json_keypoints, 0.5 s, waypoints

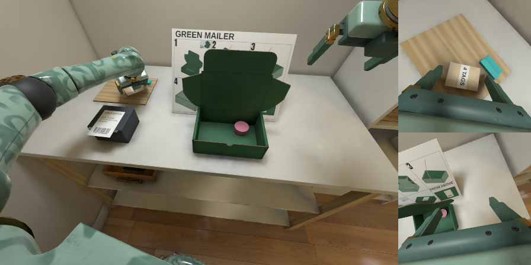R 620 -160 292, 50 6 -87, 13 -99 0, 110. L 670 511 37, 35 48 -81, 81 -59 0, 98. Base. Camera 178 25 474, 60 21 -77, 33 -94 0
{"right": {"points": [560.8, -167.5, 396.4, 612.1, -95.3, 292.5, 628.4, -224.3, 292.4]}, "left": {"points": [628.8, 452.9, 133.7, 718.1, 475.8, 36.8, 622.5, 545.3, 37.2]}, "base": [0.0, 0.0, 0.000]}

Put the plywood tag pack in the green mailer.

{"left": {"points": [629.3, 453.5, 121.9, 718.6, 477.0, 25.2, 623.0, 546.4, 25.9]}}
